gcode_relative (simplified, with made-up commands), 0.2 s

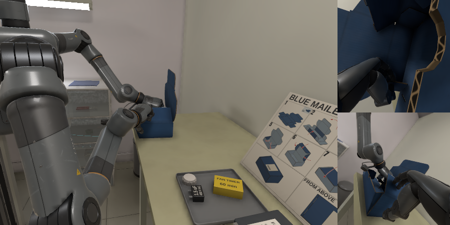R 435 24 85, 51 42 -75, 59 47 66, 75, tips 16 3 124, 28 97 124, 6 91 125, -13 40 66. L 605 176 38, 62 19 -76, -59 76 -29, 0, tips 10 -36 107, 24 -47 108, 6 -45 64, -14 -43 57. Base. Camera 74 -711 407, 52 79 -32, 84 -53 4

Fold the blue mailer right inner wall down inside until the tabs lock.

T1 G91 G1 X-2.4 Y8.0 Z0.3 A-2.5 B3.1 C-6.8 S73.7
T1 M100 (index) 0.0 -1.9 -0.2
